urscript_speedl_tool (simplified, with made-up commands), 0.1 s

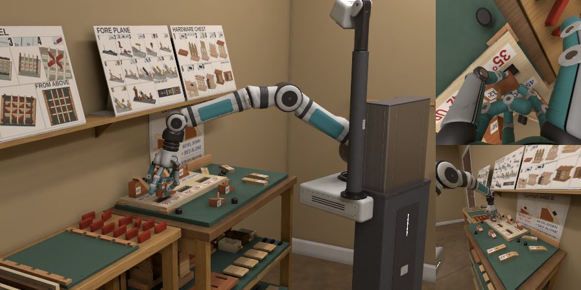R -205 577 1869, -22 97 -7, -83 -15 54, 33, tips 0 -23 147, 110 -35 131, 14 20 147, -15 20 147, 20 6 93. Base. Camera 1473, 0 22 98, 100 0 0

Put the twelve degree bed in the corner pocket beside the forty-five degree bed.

speedl(in_tool([0.039, 0.011, 0.022, 0.02, -0.03, -0.14]), a=5)
rq_move(226)
set_thumb([0.000, 0.000, 0.000])
set_index([0.000, 0.000, 0.000])
set_middle([0.000, 0.000, 0.000])
set_ring([0.000, 0.000, 0.000])
set_little([0.000, 0.000, 0.000])
set_base([0.000, 0.000, 0.00])
